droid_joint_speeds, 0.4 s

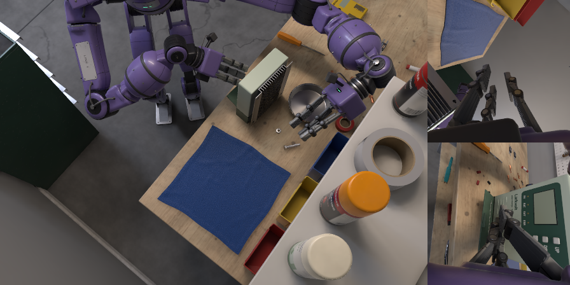R joints 83 19 -51 126 -136 74 -32, 386 289 1026, 16 80 -57, 63 36 68, 0. L joints 61 83 -4 61 -45 86 -100, 658 421 1163, 41 -82 -40, 84 17 51, 26. Torso joints 407. Camera 992 150 2139, -32 1 -95, 13 99 -3

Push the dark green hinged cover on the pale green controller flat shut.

[0.00, -0.02, -0.02, -0.01, -0.03, -0.01, -0.01, 1.00, 0.07, -0.02, -0.03, -0.04, -0.03, 0.04, -0.04, 0.79, 0.000]
